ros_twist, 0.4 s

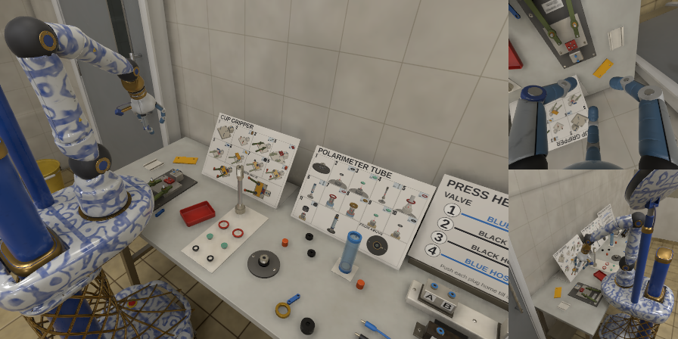R 376 141 1100, 31 14 -94, 70 64 32, 56, tips 0 -36 147, 32 18 147, -31 18 147. Base. Camera -240 -823 1631, 66 49 -57, 61 -79 2

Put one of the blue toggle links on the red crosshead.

twist: {linear: {x: 0.000, y: 0.000, z: 0.000}, angular: {x: 0.00, y: 0.00, z: 0.00}}
gripper: {position: 0.056}
thumb: {thumb_x: 0.000, thumb_y: 0.000, thumb_z: 0.000}
index: {index_x: 0.000, index_y: 0.000, index_z: 0.000}
middle: {middle_x: 0.000, middle_y: 0.000, middle_z: 0.000}
cmd_vel: {linear: {x: -0.037, y: -0.048}, angular: {z: 0.000}}
